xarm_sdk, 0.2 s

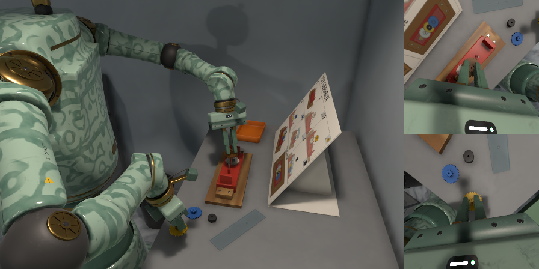R 324 -231 48, 25 15 -96, 50 -87 -1, 13. L 505 -20 113, 5 -35 -94, -99 -12 0, 12. Base. Camera 350 -767 623, 8 86 -51, 99 -12 -6
right.set_servo_cartesian([323.5, -230.8, 48.4, -179.6, -16.7, 29.9])
right.set_gripper_position(99)
left.set_servo_cartesian([505.0, -19.5, 113.3, -179.7, -20.7, -83.2])
left.set_gripper_position(95)
base.move(0.0, 0.0, 0.0)

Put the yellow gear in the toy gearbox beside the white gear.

right.set_servo_cartesian([352.0, -198.8, 72.9, -179.6, -16.7, 31.4])
right.set_gripper_position(3)
left.set_servo_cartesian([519.0, 3.0, 121.2, -179.7, -20.6, -76.2])
left.set_gripper_position(0)
base.move(0.1, -0.1, 0.0)
